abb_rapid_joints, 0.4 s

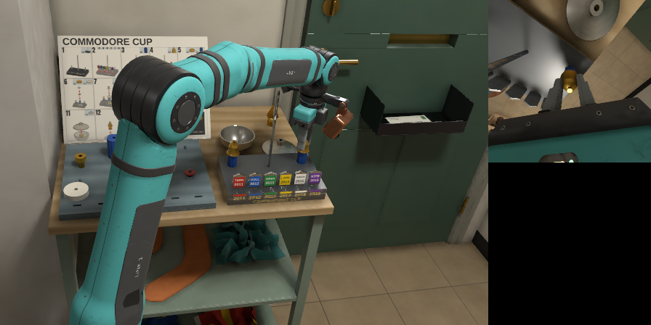R joints 34 13 93 0 74 84, 658 -404 879, 0 0 -100, 88 -47 0, 26. Camera -502 -244 1590, 82 0 -57, 5 -100 8
MoveAbsJ [34.2,13.0,92.5,0.3,74.3,83.9], vmax, fine, tool0;
g_MoveTo 26.0;

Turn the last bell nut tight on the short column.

MoveAbsJ [34.2,12.8,92.6,0.2,74.1,143.6], vmax, fine, tool0;
g_MoveTo 18.7;
